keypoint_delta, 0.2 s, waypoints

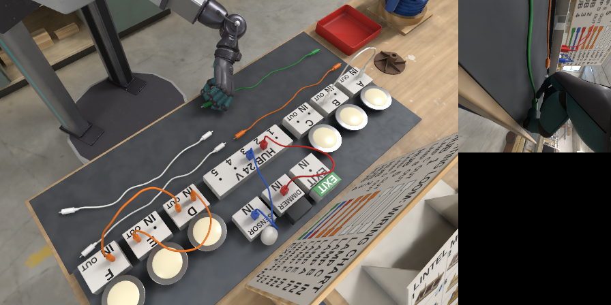R -56 766 590, -68 62 -39, 49 -1 -87, 8, tips 17 29 104, 18 67 105, 7 37 87, -8 31 78, -18 32 71. Base. Camera 769, 1 87 49, 100 -1 0

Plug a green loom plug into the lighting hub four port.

R501500500503499494496499506t500505500i501492499m500500500r500500500l500500501 B500500500
